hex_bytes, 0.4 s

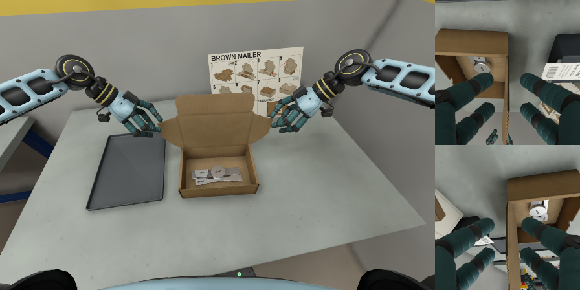R 196 385 392, -57 82 4, -8 -1 -100, 27, tips 19 -21 131, 19 22 131, -19 22 131, -19 -22 131. L -201 386 374, 57 82 4, -10 2 99, 26, tips 18 21 131, 19 -22 131, -19 -22 131, -19 23 131. Base. Head 0 52. Camera 1434, 0 79 61, 100 0 0

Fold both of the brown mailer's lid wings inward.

721803939800800800E4180084D8008007B98008007B98008008478007357FA921800800800E4E8007B38008008478008008478008007B97FF800800800800800
